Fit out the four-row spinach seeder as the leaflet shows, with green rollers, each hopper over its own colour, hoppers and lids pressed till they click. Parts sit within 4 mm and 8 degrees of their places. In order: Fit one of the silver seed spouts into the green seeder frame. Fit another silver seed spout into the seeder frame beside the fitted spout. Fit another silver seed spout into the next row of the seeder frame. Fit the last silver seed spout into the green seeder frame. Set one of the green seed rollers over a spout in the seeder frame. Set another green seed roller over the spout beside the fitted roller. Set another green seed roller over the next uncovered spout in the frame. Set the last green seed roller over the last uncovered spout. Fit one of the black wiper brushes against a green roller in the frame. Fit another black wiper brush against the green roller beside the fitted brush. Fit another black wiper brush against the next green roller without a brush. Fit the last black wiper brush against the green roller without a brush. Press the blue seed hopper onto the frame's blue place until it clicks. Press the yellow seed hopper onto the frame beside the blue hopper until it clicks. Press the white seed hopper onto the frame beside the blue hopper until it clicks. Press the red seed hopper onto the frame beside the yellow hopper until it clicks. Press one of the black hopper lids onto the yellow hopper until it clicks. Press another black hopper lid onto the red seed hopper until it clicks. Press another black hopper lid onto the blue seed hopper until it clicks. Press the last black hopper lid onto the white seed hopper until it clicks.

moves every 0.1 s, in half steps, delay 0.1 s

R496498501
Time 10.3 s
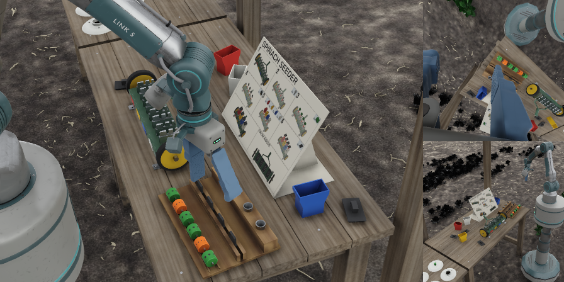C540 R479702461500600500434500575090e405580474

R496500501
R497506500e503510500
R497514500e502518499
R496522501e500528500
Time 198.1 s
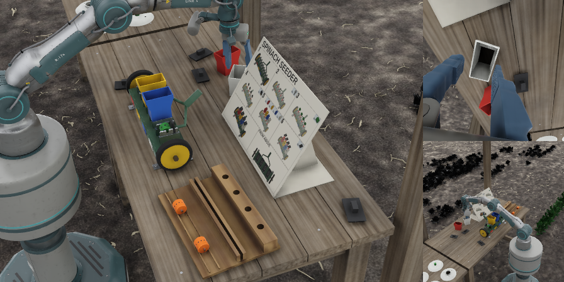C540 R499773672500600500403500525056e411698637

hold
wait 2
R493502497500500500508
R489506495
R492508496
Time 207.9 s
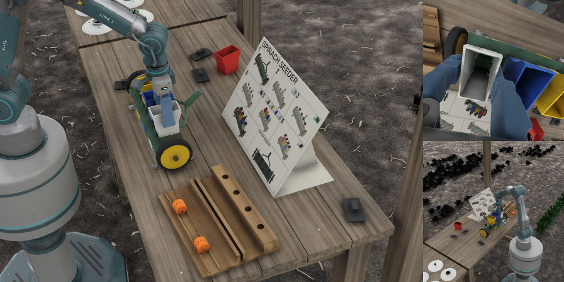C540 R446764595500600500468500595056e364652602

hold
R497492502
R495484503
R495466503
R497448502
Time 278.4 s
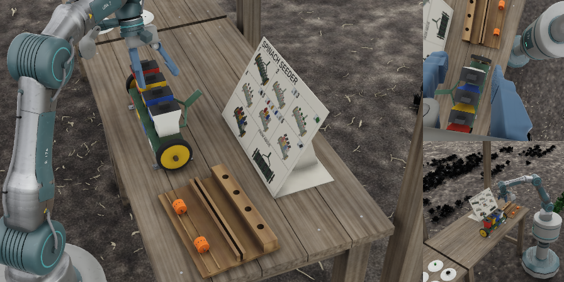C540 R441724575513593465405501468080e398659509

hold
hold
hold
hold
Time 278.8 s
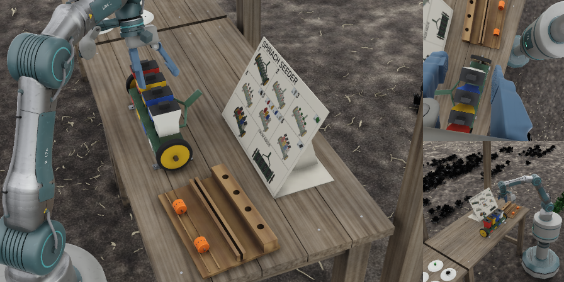C540 R441724575513593465405501468080e398659509

hold
hold
hold
hold
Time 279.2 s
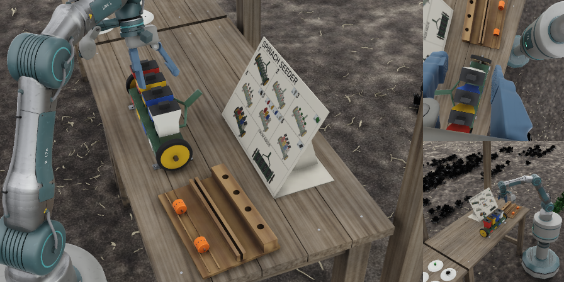C540 R441724575513593465405501468080e398659509

done
